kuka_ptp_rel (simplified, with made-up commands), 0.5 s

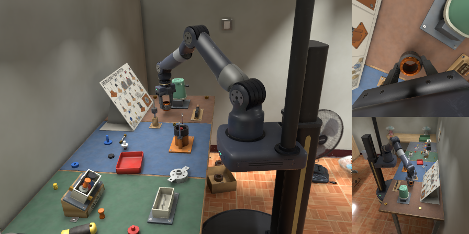R joints 55 62 56 0 61 0, 400 -484 59, 0 0 -100, -82 -57 0, 58. Torso joints 523. Base. Camera 344 1082 668, 0 -92 -40, -100 2 -5

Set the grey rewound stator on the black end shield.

PTP_REL {A1 -4.90, A2 -16.88, A3 23.12, A4 -0.03, A5 -6.23, A6 4.93}
GRIP(47.6)
